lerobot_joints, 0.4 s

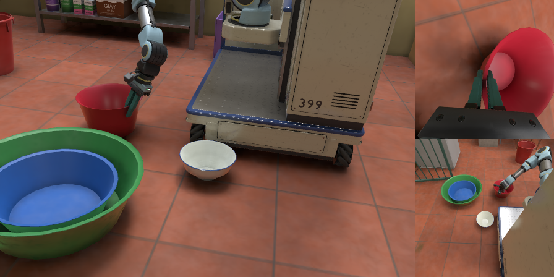R joints 107 84 50 131 41 -66 69, 362 -514 108, 8 -40 -91, -47 -82 32, 10. Torso joints 102. Camera 1549 -42 724, -86 -13 -49, -18 98 6
{"j1.pos": 106.7, "j2.pos": 83.7, "j3.pos": 50.2, "j4.pos": 130.7, "j5.pos": 41.3, "j6.pos": -66.3, "j7.pos": 68.6, "grip.pos": 12, "t1.pos": 102.2}

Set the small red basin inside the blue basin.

{"j1.pos": 106.8, "j2.pos": 75.8, "j3.pos": 56.0, "j4.pos": 134.3, "j5.pos": 50.1, "j6.pos": -64.1, "j7.pos": 65.3, "grip.pos": 0, "t1.pos": 102.0}
